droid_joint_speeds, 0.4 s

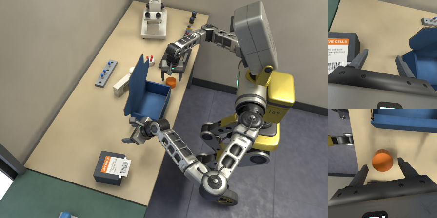R joints 75 37 -74 103 -100 99 -42, 440 -143 49, 0 0 -100, 97 25 0, 85. L joints 86 72 -85 114 -118 54 40, 533 298 127, 70 -12 -71, -17 -99 0, 78. Torso joints 318. Base. Camera 270 835 1112, 12 -58 -81, -97 -24 3

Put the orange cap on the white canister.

[-0.11, -0.01, -0.07, -0.02, -0.11, -0.12, -0.01, 0.23, 0.00, 0.00, 0.00, 0.00, 0.00, 0.00, 0.00, 0.29, 0.000, 0.000, 0.000, 0.000]
